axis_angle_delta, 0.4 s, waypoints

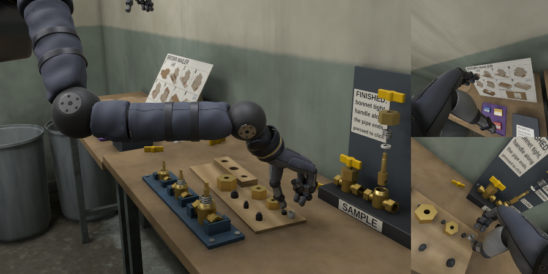R 182 -748 48, 4 -3 -100, 79 -61 5, 24, tips 15 28 124, 24 67 125, 6 67 125, -10 40 66, -22 39 60. L 580 -93 427, 0 0 -100, -100 0 0, 96, tips 15 12 123, 21 -106 124, 4 -106 125, -13 -107 122, -28 -104 102. Base. Camera -624 -1000 448, 83 47 -30, 48 -88 -3

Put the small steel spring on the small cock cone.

right position: 0.2 -0.2 -2.3; gripper: 2.5; thumb: 0.0 0.0 0.0; index: 0.0 0.0 0.0; middle: 0.0 0.0 0.0; ring: 0.0 0.0 0.0; little: 0.0 -0.1 0.0
left position: 0.0 0.0 0.0
